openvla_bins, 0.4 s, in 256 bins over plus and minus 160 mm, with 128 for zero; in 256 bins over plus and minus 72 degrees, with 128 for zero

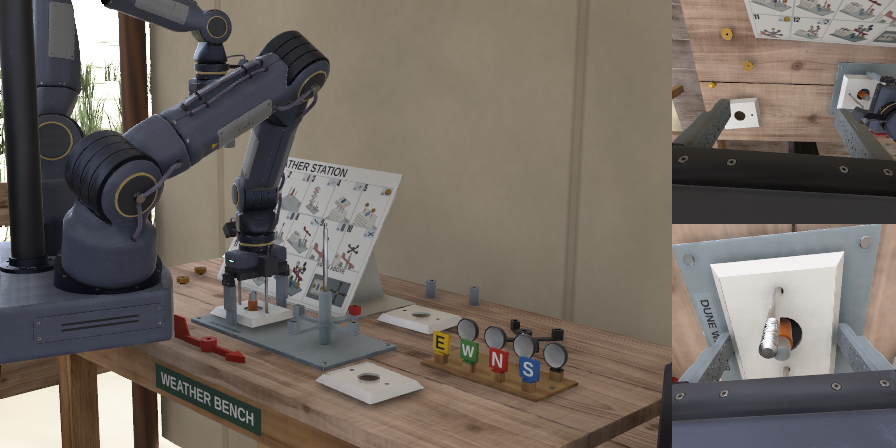R -146 164 1840, 0 98 19, 73 -13 67, 107. L -249 -172 2015, 0 98 19, 63 15 -76, 110. Base. Camera 533, 0 -98 -19

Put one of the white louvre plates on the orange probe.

128 130 129 128 129 128 255 128 128 128 128 128 128 255 128 128 128
